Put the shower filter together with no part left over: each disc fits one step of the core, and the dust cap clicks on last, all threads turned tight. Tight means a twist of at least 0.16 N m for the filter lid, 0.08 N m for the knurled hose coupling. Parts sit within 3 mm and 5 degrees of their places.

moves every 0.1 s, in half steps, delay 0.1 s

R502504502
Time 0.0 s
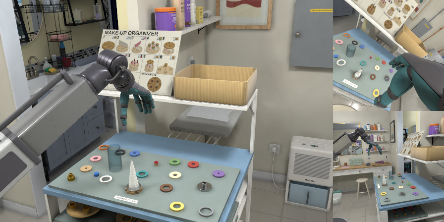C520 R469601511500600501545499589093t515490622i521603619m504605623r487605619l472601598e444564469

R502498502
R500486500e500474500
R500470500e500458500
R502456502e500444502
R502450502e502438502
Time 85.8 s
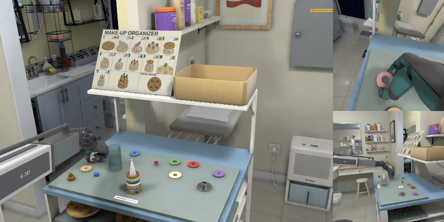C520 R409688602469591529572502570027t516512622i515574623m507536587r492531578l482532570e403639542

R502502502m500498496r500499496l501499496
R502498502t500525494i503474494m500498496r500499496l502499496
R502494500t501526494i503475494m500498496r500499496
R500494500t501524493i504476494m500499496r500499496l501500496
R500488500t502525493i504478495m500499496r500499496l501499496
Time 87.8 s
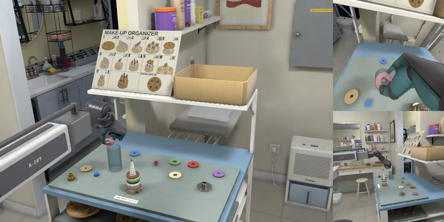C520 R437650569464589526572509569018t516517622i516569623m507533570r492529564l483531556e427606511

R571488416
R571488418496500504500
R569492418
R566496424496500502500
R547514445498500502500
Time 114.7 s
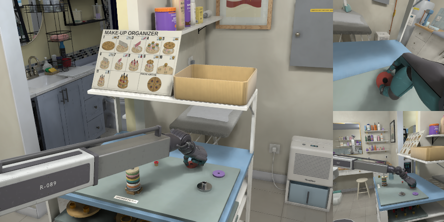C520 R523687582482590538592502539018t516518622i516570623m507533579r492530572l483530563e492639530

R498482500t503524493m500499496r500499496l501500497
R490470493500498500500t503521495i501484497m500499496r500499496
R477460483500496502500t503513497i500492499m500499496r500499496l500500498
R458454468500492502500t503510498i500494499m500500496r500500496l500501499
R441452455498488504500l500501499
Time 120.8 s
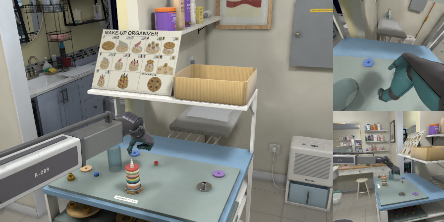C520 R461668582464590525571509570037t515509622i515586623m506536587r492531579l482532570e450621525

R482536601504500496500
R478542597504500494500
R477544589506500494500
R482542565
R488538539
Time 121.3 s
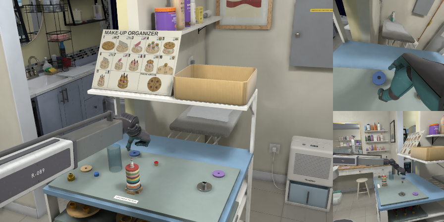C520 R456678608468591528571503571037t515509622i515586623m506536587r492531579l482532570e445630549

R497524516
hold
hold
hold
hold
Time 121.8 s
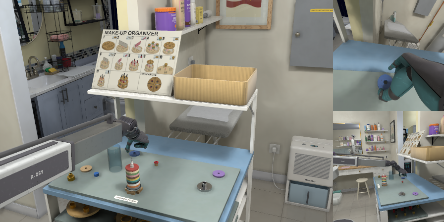C520 R454682614469590529571502571037t515509622i515586623m506536587r492531579l482532570e444635554

hold
hold
hold
R502502498
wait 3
R500514496
R500526494
R500532496
R500528498
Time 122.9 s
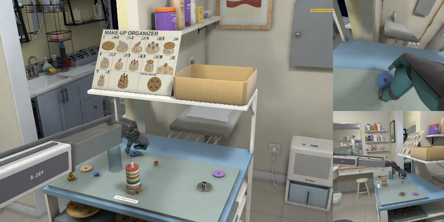C520 R454685613469590529571502571037t515509622i515586623m506536587r492531579l482532570e444637553

R502516500
R502506500
hold
Rt499501500
Ri500497500
Rt499504500i500494500
Ri500496500
Ri500494500
Ri500492500
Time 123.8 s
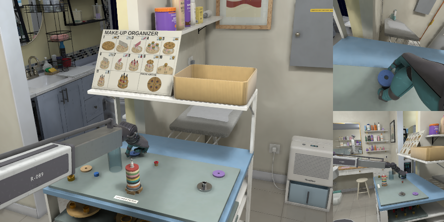C520 R454688612468590529571502571035t516509622i515582623m506536587r492531579l482532570e444640553

hold
Rt500504500i500494500
Rt500505500i500494500
hold
Rt499506500
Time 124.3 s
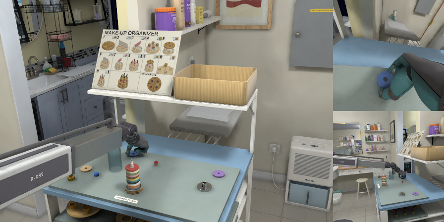C520 R454688613468590529571502571029t516512622i515575623m506536587r492531579l482532570e444640553

Rt499505499i500497500r500500499
Rt500515498i501488499m500499497r500499497l501500498
Rt501523495i502478496m500498496r500499496l501499496
Rt502524495i503475495m500498496r500499496l502499496
Rt501526494i503473494m500498496r500499496l502499496
R502502500m501498496r500499496l501499496
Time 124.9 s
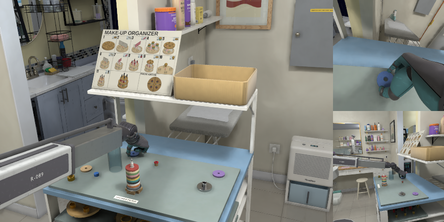C520 R454688613469590529571502571024t516515622i515574623m506535583r492530575l483531567e444640553

R500500500m501499496r500499496l501499496
R500500500i503477494m500499496r500499496l501499496
R500496500m500499496r500499496l501500497
R500490500m500499496r500499496l500500498
R502482498t503516496i501487498m500499496r500499496l500500498
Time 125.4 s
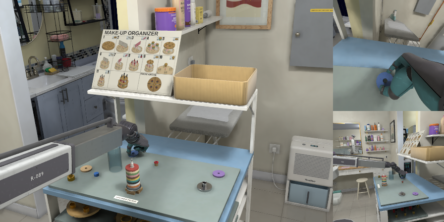C520 R454687613468590529571502571018t515518622i516569623m507533577r492529570l484530560e444639553

R503470486t503510498i499494500m500499496r500499496
R504460470t504511497i500494499m500500496r500500496l500501499
R507452444498500502500t502510498l500501499
R510450423498500504500t501515497i501486498m500501498
R511454411498500504500t500516497i501484498r500501498
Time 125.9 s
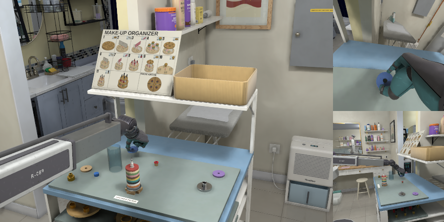C520 R455677606468590528571503571018t517518622i515571623m507532571r492528566l483531557e444630547

R511458409496500504500t501518496i502482497m500500499r500501498
R513460409496500504500t502521495i503480496r500501498
R511462407496500504500t503525493i503479495
R511460407496500504500t503528492i503477494
R511460407496500504500t504530491i504475494
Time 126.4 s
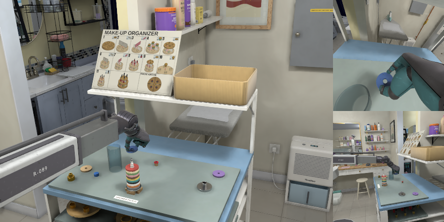C520 R457665582465590527571507570018t516517622i515569623m507532570r492529564l483531556e446619524

R513462407498500504500
R513462407498500504500
R511460409496500504500
R511460409496500504500
R511464409496500504500
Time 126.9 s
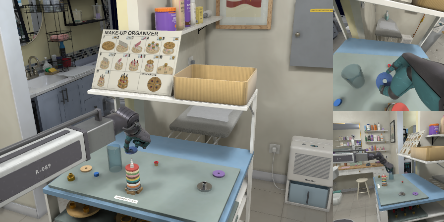C520 R460653557463589525571510569018t516518623i517569623m507532570r492529564l483531556e447609502

R511472415496500504500
R508496439496500504500
R506518464
R505520484t505527492i501479495
Rt504519495i499487497r499500498
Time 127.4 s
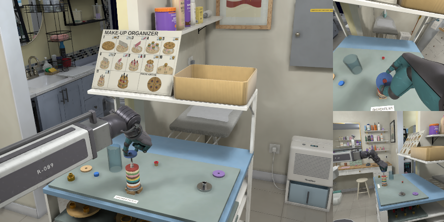C520 R462649538460589524571514569018t516518623i517569623m507532570r492529564l483531556e448604485

Rt504517496i500489498
Rt502517496i501489498
Rt501516496
hold
hold
R500504504
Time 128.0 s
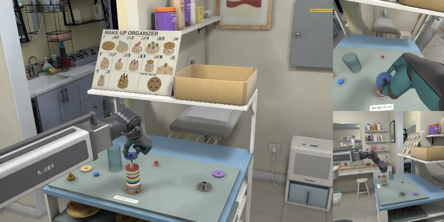C520 R462649537460589523571514569018t518518622i515571623m507532570r492529564l483531556e449605485

hold
hold
R502502500t500515497i502487498
hold
R502506500
R504514500
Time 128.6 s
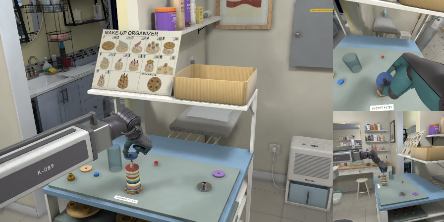C520 R462649538460589523571514569018t517518622i515571623m507532570r492529564l483531556e449605485

R504520500
R502524500
R502526500
R502526502
R502526502
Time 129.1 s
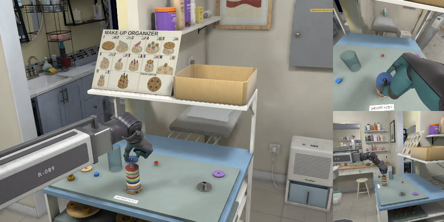C520 R463654537460589523571514569018t517518622i515571623m507532570r492529564l483531556e449609485

R500524502
R500522500
R502520500
R502516502
R502510502t500515496
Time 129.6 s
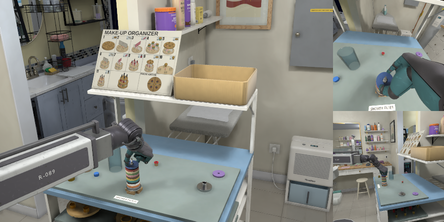C520 R463659537460589523571514569018t517518622i515571623m507532570r492529564l483531556e449613485

hold
hold
Rt500512498i501490499r500500499
Rt500504500i500497500
Rt500499500i500500499r499500500l499500500
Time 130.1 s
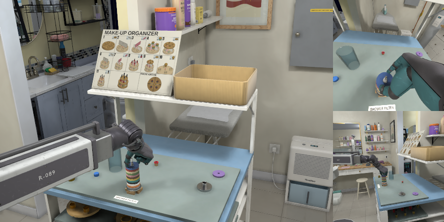C520 R463660538460589523571514569018t516518622i515571623m507532570r492529564l483531556e449614485

Ri500501500r499500500l499500500
Rt500499500i500501500r500500499l501500500
Rt500498500i500501500r501500500l501500500
Rt500496500i500503500
Rt500494500i500508500m500500504r500500503l500500502
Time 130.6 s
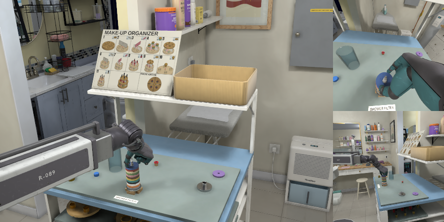C520 R463660538460589523571514569020t516517622i515573623m507532570r492529564l483531556e449614485

Rt499493500i500511500m500501507l500500508
Rt499493500i500510500m500500509r499501509l500499508
Rt499497500m499502511l500501509
Rm499503509l500501504
R498502502m499503507r500501503l500501503
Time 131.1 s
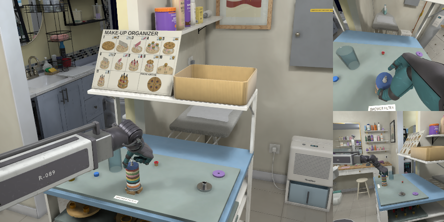C520 R463660538460589523571514569035t515508622i515585623m507533580r492529573l482530564e449614485

R485488513m500501503r500501503l500501502
R465474526502500498500m500501502l500501502
R440474544r500501502l500501502
R419484559502498496500l500501503
R412494565504498496500
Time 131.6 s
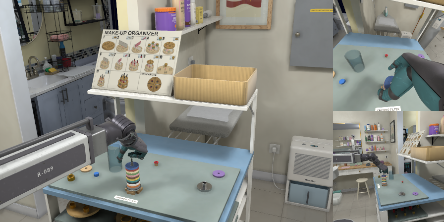C520 R455656543461589524571513569037t515508622i515586623m506536587r491531577l482532568e442610489

R412498565504500496500
R410498565504500498500
R410498565504500498500
R412498565504500498500
R412500563502498496500
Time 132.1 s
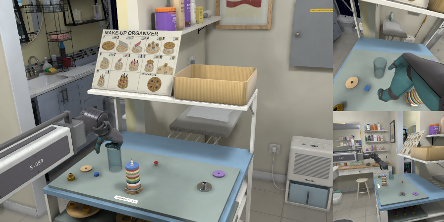C520 R430654560465590526571508570037t515508622i515586623m506536587r492531578l482532570e421609502

R414508563502498496500
R416522563504500498500
R429550554504500498500
R444576541504498498500
R467596524
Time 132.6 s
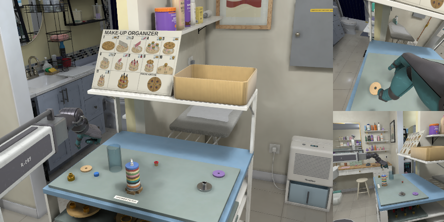C520 R407658576468591528571504570037t515508622i515586623m506536587r492531578l482532570e402614516

R487604511502500498500
R500588502
R502564500
R504534500
R504514500
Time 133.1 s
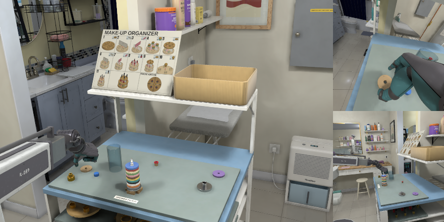C520 R402681580469591529571502571037t515508622i515586623m506536587r492531578l482532570e397633519

hold
R502502500
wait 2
R502514500
R504526500
R504530502
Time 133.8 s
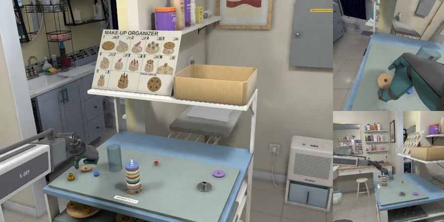C520 R402683580469591529571502571037t515508622i515586623m506536587r492531578l482532570e397635519

R502526500
R502516500
Rt500501500
hold
hold
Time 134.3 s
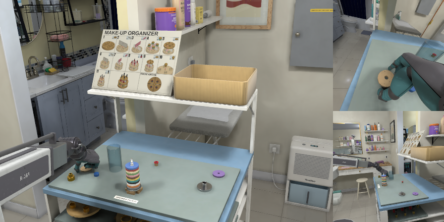C520 R403688579469591528571502571037t516509622i515586623m506536587r492531578l482532570e398638519

Rt499503499i500496500
Rt499504499i500494500
Rt499504500
Ri500493500
Rt499504500i500492500
hold
Rt499505500i500494500
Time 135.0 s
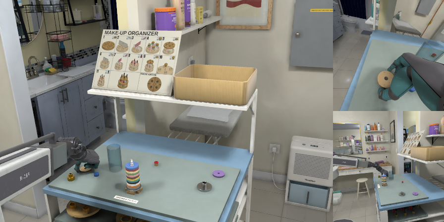C520 R403688579469591529571502571031t516510622i515578623m506536587r492531578l482532570e398638519

hold
Rt499505500
Rt499505499
Rt500515498i501487499m500499497r500499496l501499498
Rt500523495i502478496m500498496l501499496
R502504502t501524495i503475495m500498496r500499496l502499496
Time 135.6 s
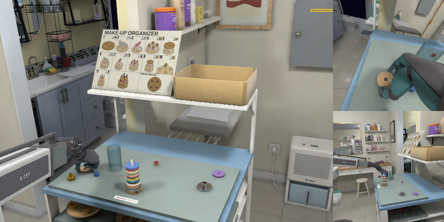C520 R403688579469591529571502571026t516514622i515575623m506536586r492531577l482532570e398638519

R502502502t501527494i503473494m500498496r500499496l502500496
R502498500m501498496r500499496l502500496
R502496500t500523494m501499496r500499496l501499496
R502492500i503477494m500499496r500499496l500499496
R502486500t501521495i502482496m500499496r500499496l500499496
